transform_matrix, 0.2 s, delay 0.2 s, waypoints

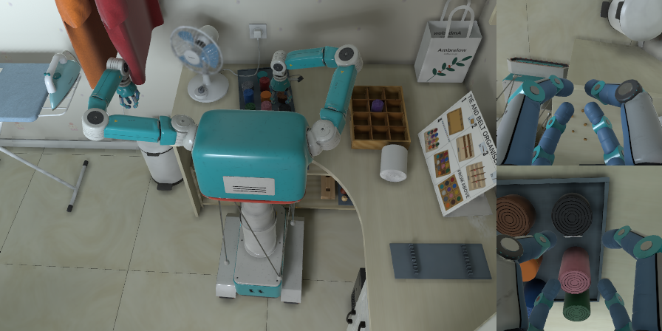R 414 -83 122, 1 0 -100, -80 60 0, 60, tips 0 -36 123, 37 0 123, 0 37 123, -37 0 123. L 279 558 198, -1 1 -100, 60 80 0, 20, tips 0 17 123, 17 0 123, 0 -17 123, -17 0 123. Base. Camera -1026 -188 1621, 57 11 -81, 10 -99 -7
right matrix: -0.602 -0.799 0.006 0.414 -0.799 0.602 0.002 -0.083 -0.006 -0.003 -1.000 0.122; gripper: 0.060; thumb: 0.000 -0.036 0.123; index: 0.037 0.000 0.123; middle: 0.000 0.037 0.123; ring: -0.037 0.000 0.123
left matrix: -0.799 0.601 -0.010 0.279 0.601 0.799 0.006 0.558 0.011 -0.001 -1.000 0.198; gripper: 0.020; thumb: 0.000 0.017 0.123; index: 0.017 0.000 0.123; middle: 0.000 -0.017 0.123; ring: -0.017 0.000 0.123
base: 0.000 0.000 0.000

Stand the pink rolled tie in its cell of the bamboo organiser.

right matrix: -0.588 -0.809 0.005 0.410 -0.809 0.588 0.003 -0.013 -0.005 -0.003 -1.000 0.106; ring: -0.036 0.000 0.123
left matrix: -0.799 0.602 -0.011 0.279 0.602 0.799 0.006 0.558 0.012 -0.002 -1.000 0.198; thumb: 0.000 0.016 0.122; middle: 0.000 -0.016 0.123; ring: -0.016 0.000 0.123
base: 0.000 0.000 -0.001
